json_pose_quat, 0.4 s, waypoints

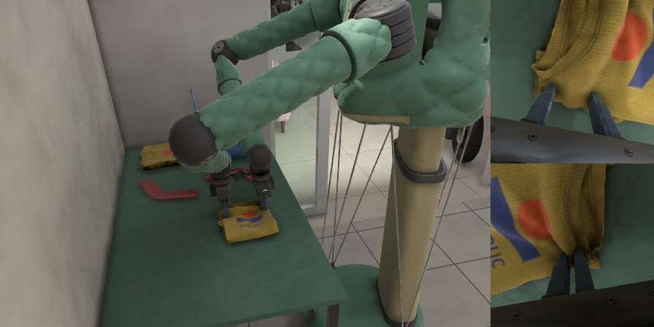R 427 90 27, 0 1 -100, 29 -96 -1, 8. L 566 118 24, -1 3 -100, -29 96 4, 46. Base. Camera 303 1301 923, 12 -86 -50, -99 -10 -7
{"right": {"position": [0.427, 0.090, 0.027], "rotation": [0.003, -0.989, -0.145, 0.000], "gripper": 0.008}, "left": {"position": [0.566, 0.118, 0.024], "rotation": [0.005, 0.148, -0.989, -0.017], "gripper": 0.046}, "base": [0.000, 0.000, 0.000]}

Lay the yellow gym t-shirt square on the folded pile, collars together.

{"right": {"position": [0.427, 0.090, 0.026], "gripper": 0.005}, "left": {"position": [0.567, 0.112, 0.023], "rotation": [0.004, 0.148, -0.989, -0.028], "gripper": 0.058}}
